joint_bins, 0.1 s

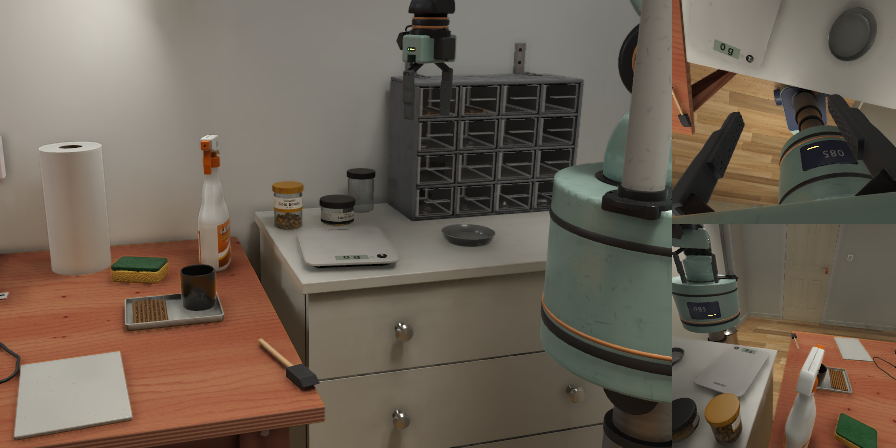R joints -17 13 -7 127 2 40 8, 422 72 338, 0 0 -100, 0 -100 0, 80. Torso joints 278. Camera -474 1039 508, 73 -62 -28, -65 -76 0

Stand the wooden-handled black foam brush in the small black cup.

123 130 130 128 128 127 135 127 128
